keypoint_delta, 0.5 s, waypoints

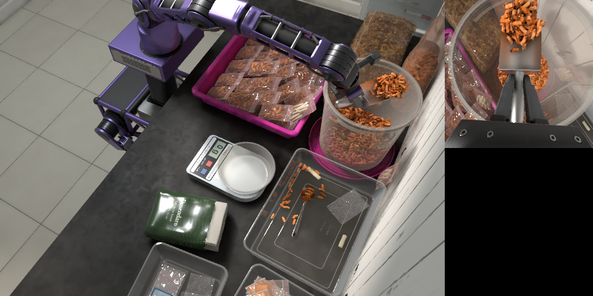R 318 874 704, 40 88 26, 37 10 -92, 16. Camera 1114, -5 84 54, 100 6 0

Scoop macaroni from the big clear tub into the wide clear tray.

R448448484553471493539469523
